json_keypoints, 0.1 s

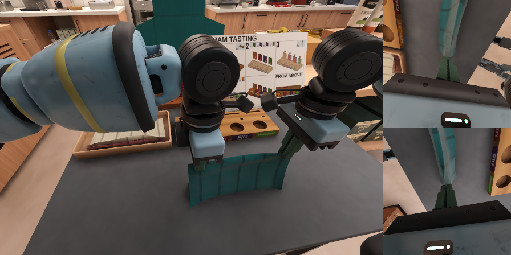R 406 -290 122, 1 1 -100, 100 -8 1, 3. L 426 -86 121, 0 1 -100, -100 7 0, 2. Base. Head -14 42. Camera 232 -20 410, 72 -18 -67, -24 -97 0
{"right": {"points": [405.4, -291.1, 242.0, 395.1, -289.1, 121.9, 417.6, -290.9, 122.1]}, "left": {"points": [425.9, -86.5, 240.8, 414.4, -85.0, 120.9, 436.9, -86.6, 120.8]}, "base": [0.0, 0.0, 0.000], "head": [-0.246, 0.732]}

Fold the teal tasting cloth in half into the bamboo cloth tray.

{"right": {"points": [410.1, -291.6, 265.4, 400.9, -289.9, 145.4, 420.9, -291.4, 145.5]}, "left": {"points": [430.5, -87.4, 265.3, 420.2, -85.8, 145.3, 440.1, -87.3, 145.2]}, "base": [0.1, 0.1, 0.000], "head": [-0.244, 0.733]}
